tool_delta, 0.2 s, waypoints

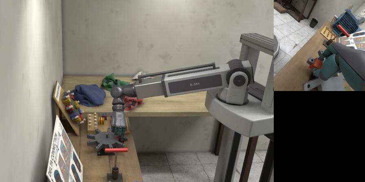R -20 914 1492, 0 100 0, 14 0 -99, 10, tips 16 24 122, 15 65 123, 7 33 70, -8 28 65, -16 31 57. Base. Camera 986, 3 40 92, 100 -7 0

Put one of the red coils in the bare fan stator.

R499500499500500500490t500510498i501493499m500499500r500500498l500501500 B500500500
